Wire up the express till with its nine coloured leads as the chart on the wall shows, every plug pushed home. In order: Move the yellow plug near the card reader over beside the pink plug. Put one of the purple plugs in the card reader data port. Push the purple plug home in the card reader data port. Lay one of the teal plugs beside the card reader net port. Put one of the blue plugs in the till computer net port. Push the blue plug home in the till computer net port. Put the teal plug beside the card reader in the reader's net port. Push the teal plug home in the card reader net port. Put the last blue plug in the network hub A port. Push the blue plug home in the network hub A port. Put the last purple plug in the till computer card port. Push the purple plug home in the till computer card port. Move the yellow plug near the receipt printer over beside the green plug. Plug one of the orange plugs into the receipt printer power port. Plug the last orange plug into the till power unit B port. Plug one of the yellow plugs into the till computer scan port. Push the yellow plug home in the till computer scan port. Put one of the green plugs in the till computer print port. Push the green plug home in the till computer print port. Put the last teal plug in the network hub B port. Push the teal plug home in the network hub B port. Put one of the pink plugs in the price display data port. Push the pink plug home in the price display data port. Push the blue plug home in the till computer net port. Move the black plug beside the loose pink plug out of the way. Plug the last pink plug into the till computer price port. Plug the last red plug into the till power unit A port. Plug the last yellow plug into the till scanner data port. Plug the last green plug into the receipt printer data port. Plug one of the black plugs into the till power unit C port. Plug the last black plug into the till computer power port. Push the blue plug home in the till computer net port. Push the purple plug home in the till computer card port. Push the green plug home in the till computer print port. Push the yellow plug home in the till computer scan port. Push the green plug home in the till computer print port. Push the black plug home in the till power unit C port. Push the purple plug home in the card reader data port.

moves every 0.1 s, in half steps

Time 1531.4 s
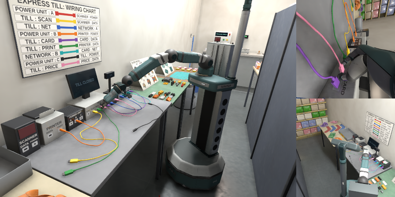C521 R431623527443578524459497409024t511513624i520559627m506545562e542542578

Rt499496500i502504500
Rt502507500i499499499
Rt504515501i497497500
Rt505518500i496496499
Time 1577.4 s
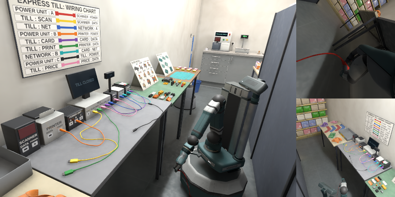C521 R560724498471596496442480421000t518535606i519555608m507545562e637617568

R500452500e503458503
R500448500e505458505
R500450500e505458503
R500454500e502458501
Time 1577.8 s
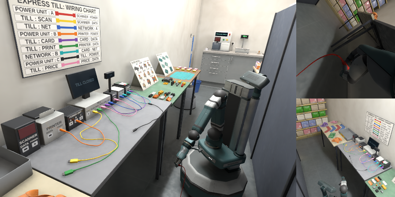C521 R560713498471596496442480421000t518535606i519555608m507545562e638608568

R500458500e500458500
R500460500e500458498
R500460500e498458499
R500458500e500458500
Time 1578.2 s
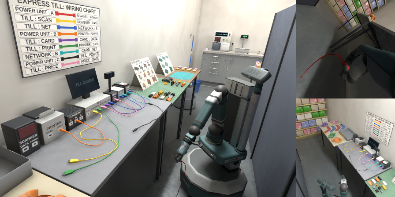C521 R560704498471596496442480421000t518535606i519555608m507545562e638599568

R500456500e500458500
R500456500e500458502
R500458500e500458500
R500460500e500458498
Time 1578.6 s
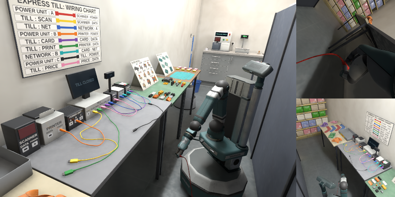C521 R560695498471596496442480421000t518535606i519555608m507545562e638590568

R500458500e500458500
R500458500e500458500
R500458500e500458500
R500460500e498458499
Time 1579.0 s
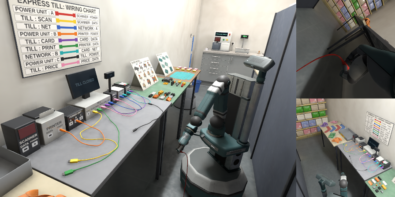C521 R560685498471596496442480421000t518535606i519555608m507545562e638581568

R500458500e500458500
R500458500e500458500
R500458500e500458500
R500456500e500458502
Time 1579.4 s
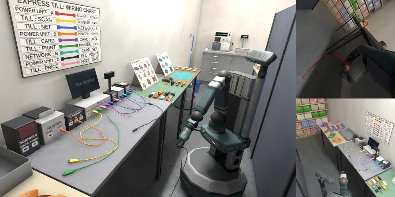C521 R560676498471596496442480421000t518535606i519555608m507545562e638572568

R500458500e500458500
R500458500e500458498
R500458500e500458500
R502458500e500458500
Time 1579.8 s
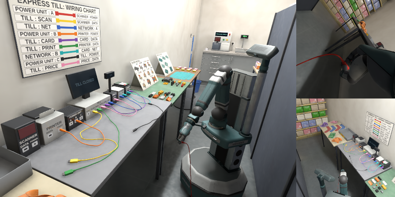C521 R560668498471596497442480421000t518535606i519555608m507545562e638562568

R502458500e500458500
R500456500e500458500
R500456500e500458500
R500458500e500458500
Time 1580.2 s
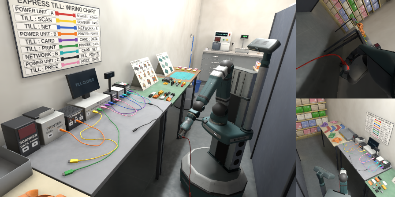C521 R560658498471596496442480421000t518535606i519555608m507545562e638553568

R500460500e500458500
R500460500e500458498
R500458500e500458500
R500458500e500458500
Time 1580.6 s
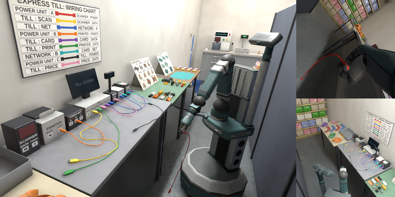C521 R560648498471596496442480421000t518535606i519555608m507545562e638544568

R500458500e500458500
R500458500e500458500
R500458500t502513495i503485489e500458500
R500458500e500458500
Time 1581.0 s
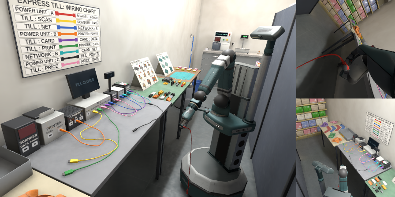C521 R560640498471596496442480421000t518535606i519555608m507545562e638535568

R500460500e498458499
R500466500e495458495
R500472500e494462493
R500478500e497474497
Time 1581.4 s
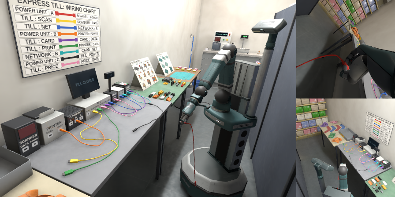C521 R560632498471596496442480421000t517535606i519555608m507545562e637526568

R500486500e500486500
R500492500e500494500
hold
hold
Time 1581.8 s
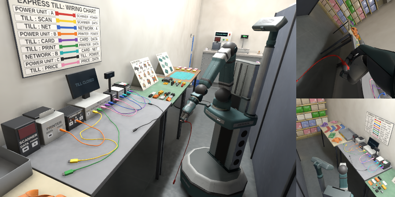C521 R560630498471596496442480421000t517535606i519555608m507545562e637524567

hold
hold
R500496500
R500490500e500492502
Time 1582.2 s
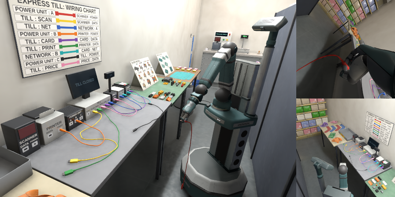C521 R560630498471596496442480421000t517535606i519555608m507545562e637524567

R502482500e500482500
R500476500e500474500
R500470500e500468500
R500462500e500462500
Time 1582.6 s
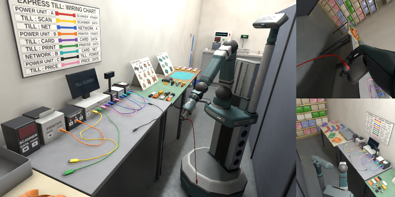C521 R560626498471596496442480421000t517535606i519555608m507545562e637519568

R500454500e502458501
R500448500e505456505
R500448500e505456505
R500450500e503456503
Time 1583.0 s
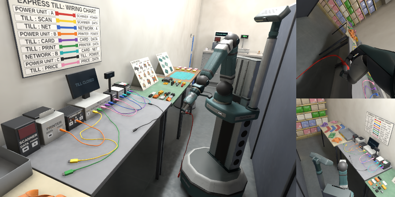C521 R560614498471596496442480421000t517535606i519555608m507545562e638510568

R500456500e500458500
R500458500e500458500
R500458500e500458500
R500456500e500458500
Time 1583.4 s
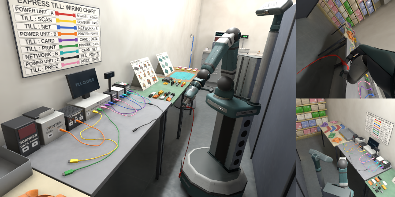C521 R560605498471596496442480421000t517535606i519555608m507545562e638501568

R500460500e500458498
R500458500e500458500
R500460500e500458500
R500456500e502458501
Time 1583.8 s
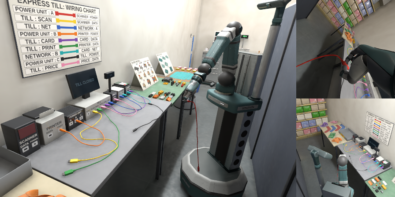C521 R560596498471596496442480421000t517535606i519555608m507545562e638492568

R500458500e500458502
R500458500e500458500
R500460500t504513493e498458499
R500458500e500458500
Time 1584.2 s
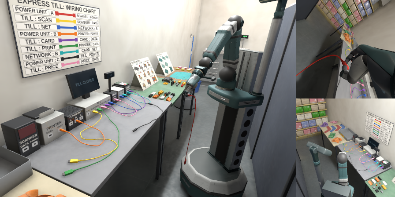C521 R560587498471596496442480421000t517535606i519555608m507545562e638483568

R500458500e500458500
R500456500e502458501
R500458500e500458500
R500458500e500458500
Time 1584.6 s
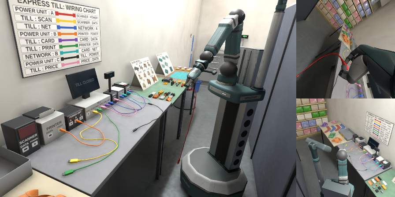C521 R560579498471596496442480421000t520534606i519555608m507545562e638474568

R502460500e500458498
R500460500e500458500
R500458500e500458500
R500458500e500458500
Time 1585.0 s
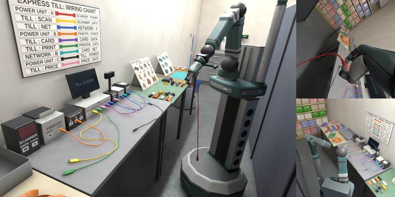C521 R560569498471596496442480421000t520534606i519555608m507545562e638465568

R500456500e500458500
R500458500e500458500
R500458500e500458500
R500458500t501514493i503486490e500458500
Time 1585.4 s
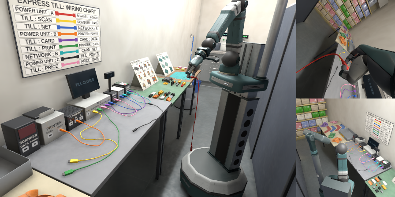C521 R560560498471596496442480421000t520534606i519555608m507545562e638456568

R500458500e500458500
R500458500e500458500
R500462500e498458499
R500468500e495460495
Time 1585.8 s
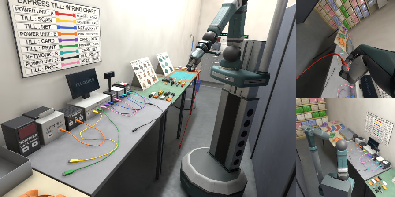C521 R560552498471596496442480421000t519535606i519555608m507545562e638447568

R500476500e495468495
R500484500e497480497
hold
hold
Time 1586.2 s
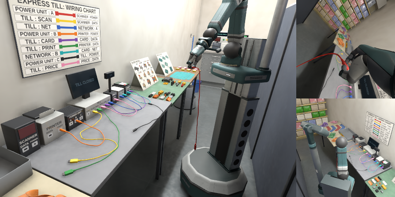C521 R560548498471596496442480421000t519535606i519555608m507545562e637442567

hold
Rt500514493
hold
hold
